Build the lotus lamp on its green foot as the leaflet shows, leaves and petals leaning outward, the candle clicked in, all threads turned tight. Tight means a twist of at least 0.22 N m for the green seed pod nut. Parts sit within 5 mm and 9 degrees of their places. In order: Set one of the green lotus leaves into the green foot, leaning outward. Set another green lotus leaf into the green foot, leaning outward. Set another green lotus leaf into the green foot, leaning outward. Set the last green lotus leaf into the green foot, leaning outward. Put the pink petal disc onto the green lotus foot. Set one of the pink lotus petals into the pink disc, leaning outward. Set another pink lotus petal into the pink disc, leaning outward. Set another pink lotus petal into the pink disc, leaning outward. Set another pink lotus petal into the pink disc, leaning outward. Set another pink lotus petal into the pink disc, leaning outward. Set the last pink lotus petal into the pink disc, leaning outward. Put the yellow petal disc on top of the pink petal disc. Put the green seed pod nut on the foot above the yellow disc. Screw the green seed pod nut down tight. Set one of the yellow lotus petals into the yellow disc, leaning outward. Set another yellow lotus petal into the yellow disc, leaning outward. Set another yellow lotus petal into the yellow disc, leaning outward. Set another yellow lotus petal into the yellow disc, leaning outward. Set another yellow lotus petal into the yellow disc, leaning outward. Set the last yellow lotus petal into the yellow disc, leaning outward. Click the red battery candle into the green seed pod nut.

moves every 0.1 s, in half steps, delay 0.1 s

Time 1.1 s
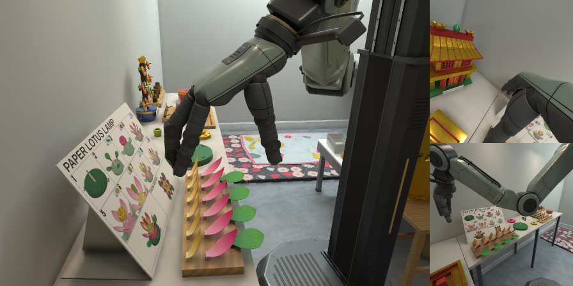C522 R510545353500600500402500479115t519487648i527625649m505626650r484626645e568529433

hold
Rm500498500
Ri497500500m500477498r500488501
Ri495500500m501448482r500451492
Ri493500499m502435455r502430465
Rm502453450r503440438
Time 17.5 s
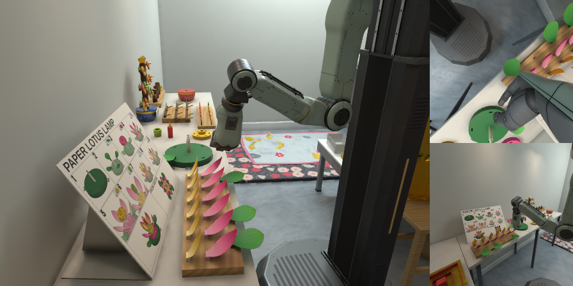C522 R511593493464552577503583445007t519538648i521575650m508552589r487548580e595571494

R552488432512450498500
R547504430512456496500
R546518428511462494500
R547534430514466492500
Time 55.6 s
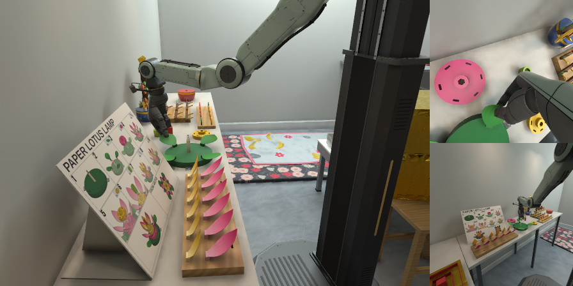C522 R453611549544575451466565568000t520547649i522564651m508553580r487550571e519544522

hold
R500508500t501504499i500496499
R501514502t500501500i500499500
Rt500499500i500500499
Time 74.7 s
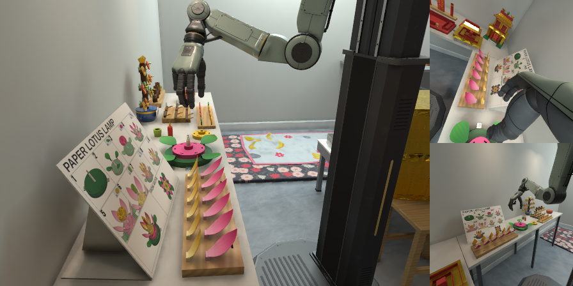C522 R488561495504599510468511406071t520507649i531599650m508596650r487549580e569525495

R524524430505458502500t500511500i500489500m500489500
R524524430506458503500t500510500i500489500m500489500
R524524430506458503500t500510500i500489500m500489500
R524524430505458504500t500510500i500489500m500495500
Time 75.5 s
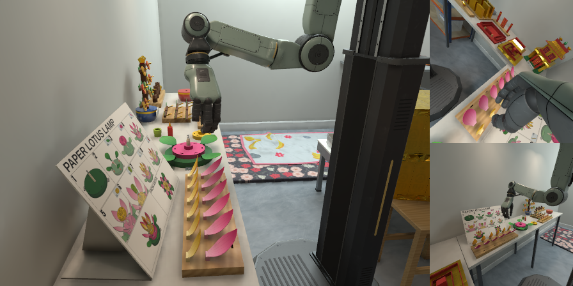C522 R498572465489597519531522408024t520533649i531576650m508575650r487549580e574525490

R525524432504456503500t499502500
R525524432505456504500t500503500i500499500m500499500
R525524432504456503500t501509498i499496499m500497499r500500497
R523524433502456504500t500502500i500501500m500501500r500499500
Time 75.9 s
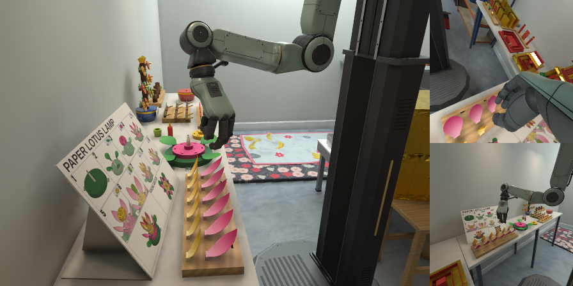C522 R503577450480596519559527424020t519535649i531574650m508574650r487549580e572525488

R523524433502456504500i500502500r500500501
R523524433503456501500
R523524433503454501500
R522524434501454502500
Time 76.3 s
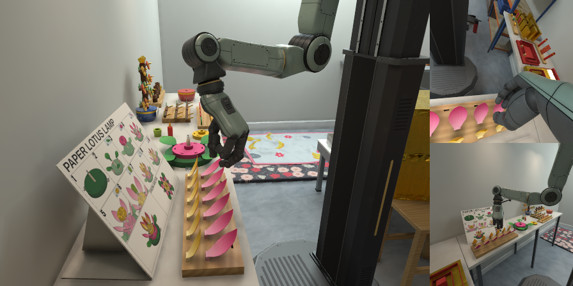C522 R508583434472595514580531449018t519537649i531575650m508575650r487549580e569524483

R523524433501456502500
R523524433503456501500
R523524436503456501500
R519524438501456502500
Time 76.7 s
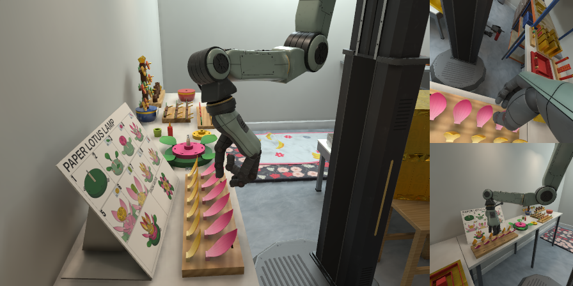C522 R513588419467594506592533481019t519537649i531575650m508575650r487549580e565523476

R514526450500464500500
R508526464500476500500
R502520483500488500500
R500514496
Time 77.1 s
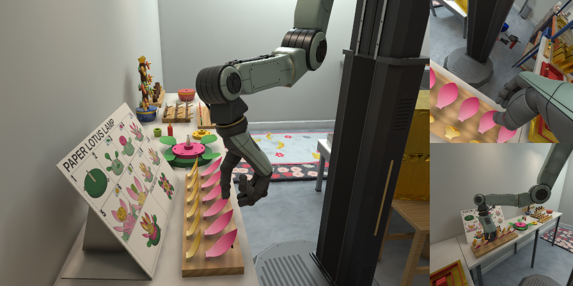C522 R516594407466594498594534506019t519537649i531575650m508575650r487549580e561520467

R498508501
hold
hold
hold
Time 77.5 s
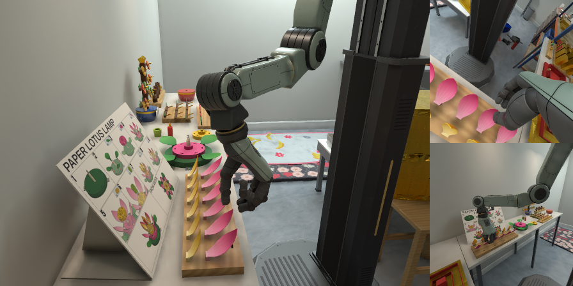C522 R516596407466594497594534508019t519537649i531575650m508575650r487549580e561520466

hold
R491522496t500504500i500497500m500497500
R485544492500502500500t500505500i500495500m500495500
R484544495t500505500i500495500m500495500
R490534498t500505500i500495500m500495500
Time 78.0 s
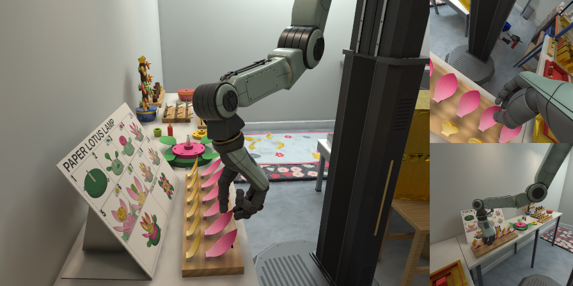C522 R513602406466594498594534507012t519541649i531572650m508572650r487549580e559519464

R496518500t500505500i500495500m500495500
Rt500505500i500495500m500495500
Rt500505500i500494500m500495500
Rt500503500i500497500m500498500
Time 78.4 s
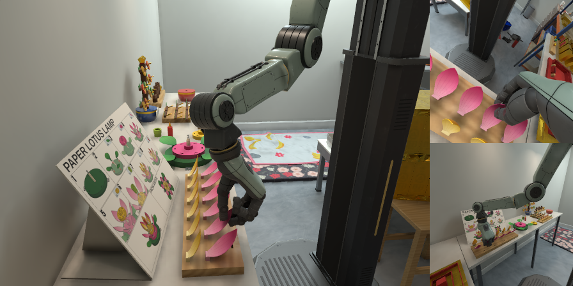C522 R512606406466594498594534507000t520546649i531566650m508566650r487549580e557518463

Rt500504499i499498499m500498499r500500499
Rt501508497i499497498m499497498r500500496
hold
R500498500t501508497i499495498m500496498r500500496
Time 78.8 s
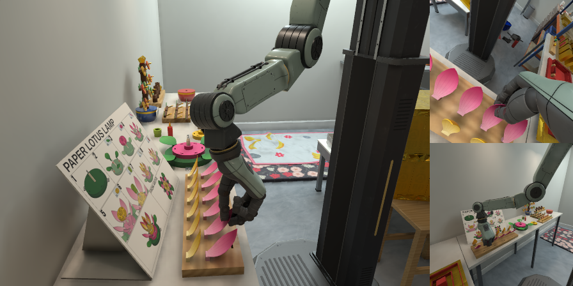C522 R512606406466594498594534507000t520548649i531565650m508565650r487549578e557518463

R500492500i499495499r500500497
R500486500r500500497
R500480500i499496499r500500497
R500474500500502500500r500500497
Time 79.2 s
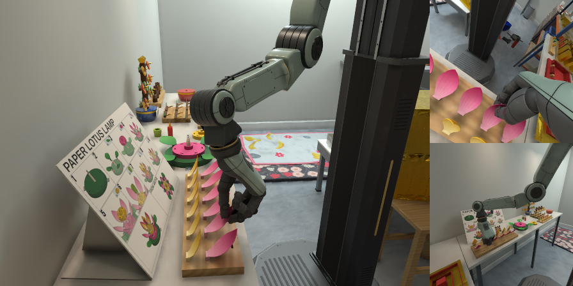C522 R512604406466594498594534507000t520548648i531564650m509564650r487549574e557518463

R501472506502510499500r500501497
R500476513507522501500r500501497
R498474526513542502500
R496472539517562502500r499501498
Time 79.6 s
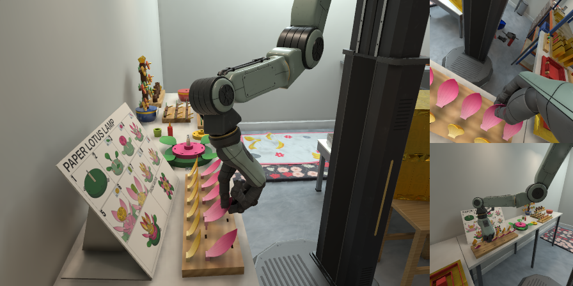C522 R512598408466594505594535496000t520548648i530564650m509564650r487550570e558519465

R495472546520574503500
R492472549522580504500
R490474553525584505500r500501499
R491476555524588503500
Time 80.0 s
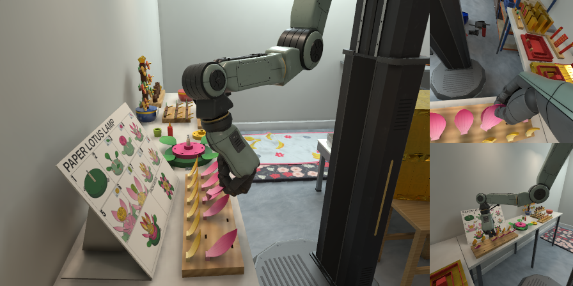C522 R511591420476590537578541452000t520548648i530564650m509564650r486551568e559520469

R490478558522590504500
R489480560524590503500
R488484563524592503500
R486486564524592503500
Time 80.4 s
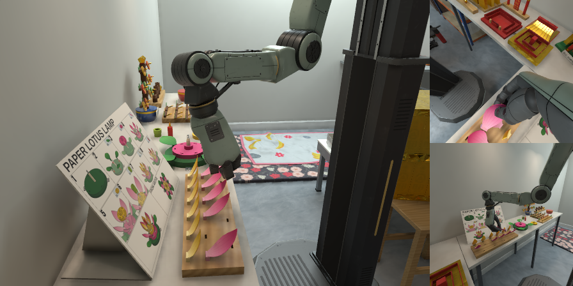C522 R511586434509581558531554421000t520548648i530564650m509564650r486551568e560522474

R487488566524592503500
R488490567524592503500
R487492570524592503500
R488492572523592501500
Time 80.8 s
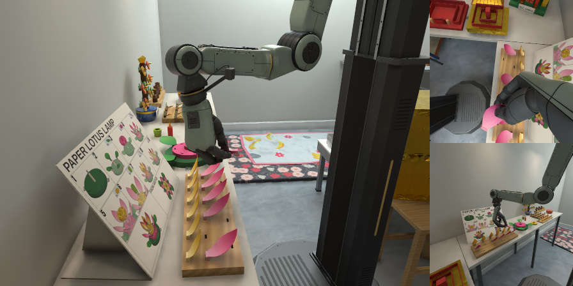C522 R509583449548571551474567431000t520548648i530564650m509564650r486551568e562523481

R491494573523590501500
R491496568523584501500
R495498541514552501500
R499500514505518502500
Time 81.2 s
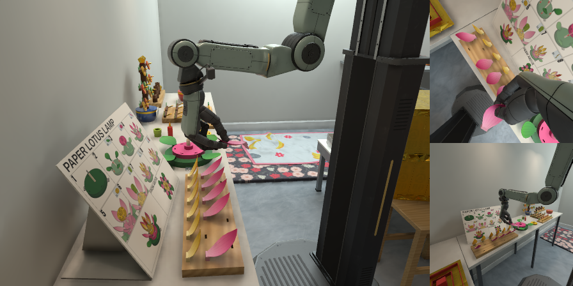C522 R509582462573566521441575471000t520548648i530564650m509564650r486551568e565524487

hold
hold
hold
hold
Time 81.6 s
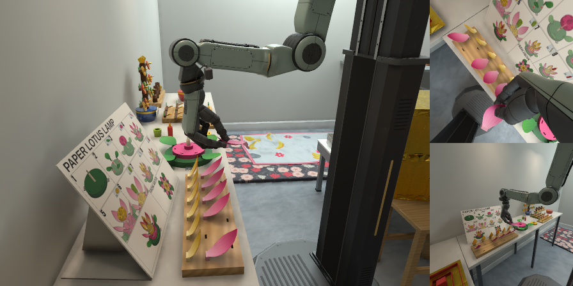C522 R509582463573566520439575473000t520548648i530564650m509564650r486551568e566524487

R499498532509538500500
R496498565519578501500
R498498578522592502500
R500496577522594502500
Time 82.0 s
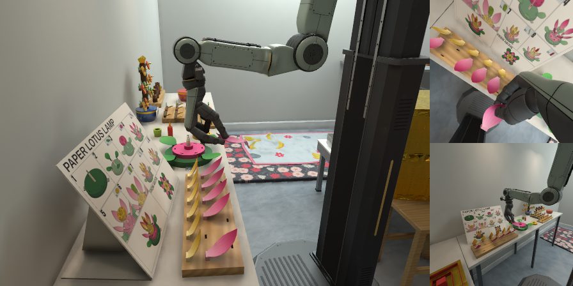C522 R508582471576565497435576504000t520548648i530564650m509564650r486551568e569525489

R502498576522594504500
R502500576522592504500
R503500573522592502500
R505502572522594502500
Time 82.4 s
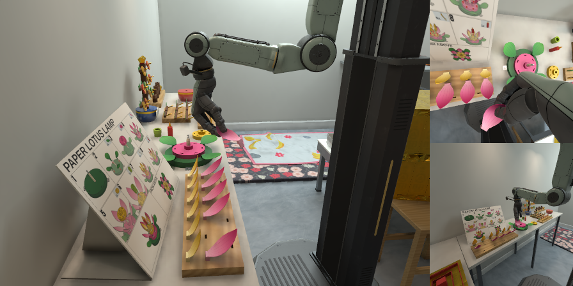C522 R508582486557570458456570556000t520548648i530564650m509564650r486551568e576525492

R506504571521594500500
R507506569521594500500
R505510565521592498500
R506512562521592498500
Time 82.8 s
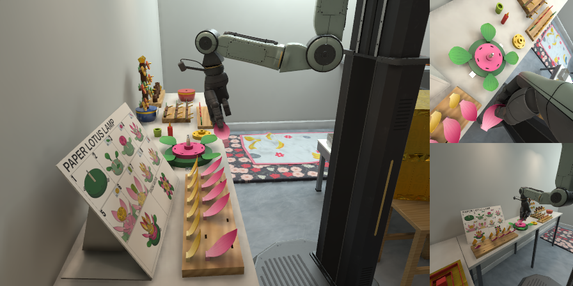C522 R507583500519578441507559580000t520548648i530564650m509564650r486551568e582525491

R507514560521590498500
R506516558521588498500
R505518556520586499500
R503520553521584500500
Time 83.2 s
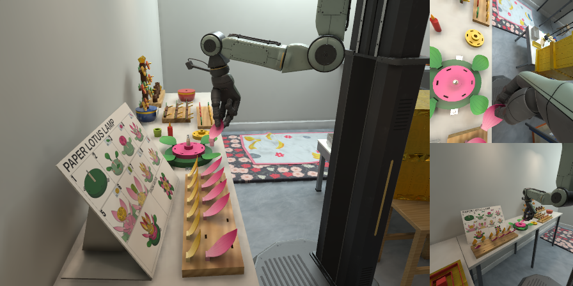C522 R507587514482586453559548565000t520548648i530564650m509564650r486551568e584525491

R501522549521582500500
R499524546520580499500
R500528538517568498500
R498530530513552500500
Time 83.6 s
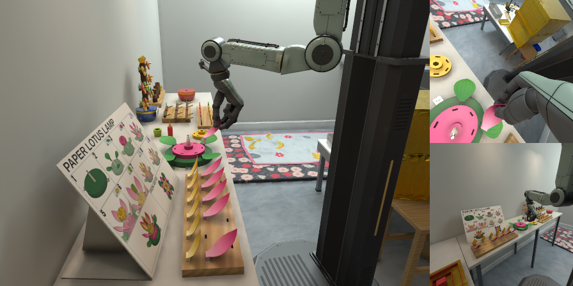C522 R506592526462591484588541525000t520548648i530564650m509564650r486551568e582525491

R500526518507530501500
R502520508504512500500
R501510502
R500502500500500500500
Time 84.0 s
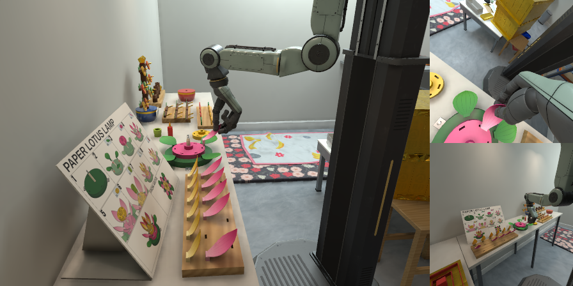C522 R506597530460592496591540509000t520548648i530564650m509564650r486551568e581525492

hold
hold
hold
R496500500498504496500
R493500499497508495500
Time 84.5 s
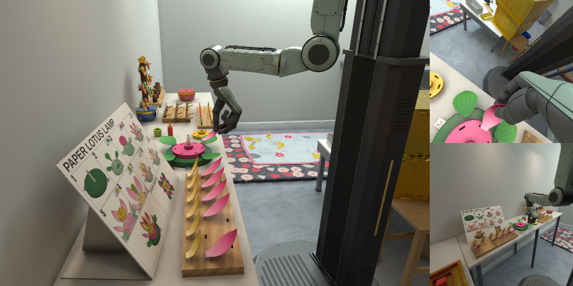C522 R506597530460592496591540509000t520548648i530564650m509564650r486551568e580525492

R494502501
R498508501499502498500
R501510497
R501508493
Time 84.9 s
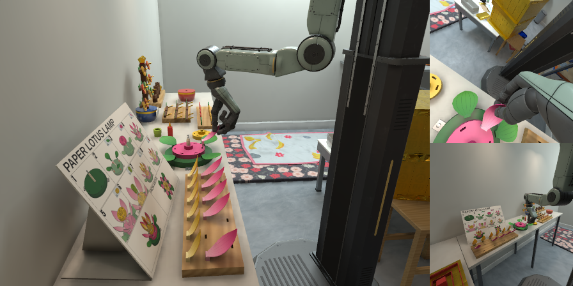C522 R505598530463593496593537505000t520548648i530564650m509564650r486551568e577525493

R502506499
R499506507
R493508504
R491508496
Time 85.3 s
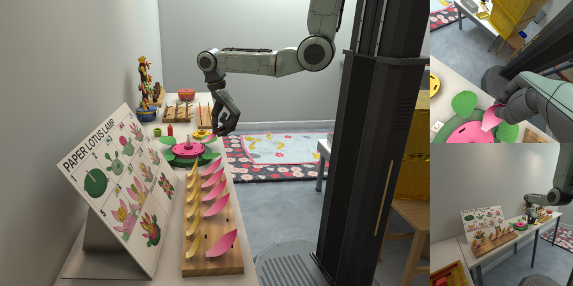C522 R505600530463593496593538505000t520548648i530564650m509564650r486551568e577525493

R493504495
hold
hold
hold
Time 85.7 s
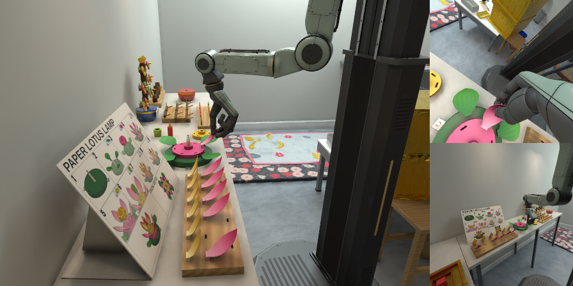C522 R504601529463593496593537505000t520548648i530564650m509564650r486551568e576525494

hold
R500508500t500504499i500498499m500498499
R497514499t500499500i500499500m500499500
R497510499i500501500m500501500
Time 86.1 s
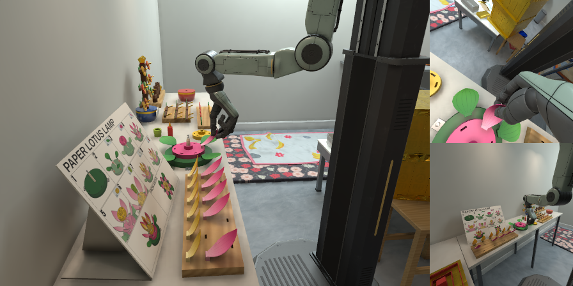C522 R504602529463593496593537505000t520548649i531564650m509564650r486551568e576525494

Rt500499500
R500498500i500502500m500502500
Rt500499500i500502500m500502500
Rt500495500i500505500m500505500r500500501
